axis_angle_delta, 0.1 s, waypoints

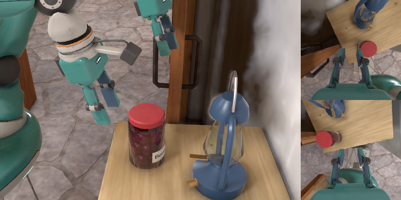R 534 21 271, 20 21 -96, 13 -97 -18, 38. L 553 289 298, 35 0 -94, -8 -100 -2, 32. Camera 813 -407 610, -34 77 -53, 91 41 1

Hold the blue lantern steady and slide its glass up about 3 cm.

right position: 4.3 4.3 -5.2; rotation: 0.64 -0.69 0.34 8.2
left position: 4.3 -1.0 -2.3; rotation: -0.01 -0.99 -0.17 9.7
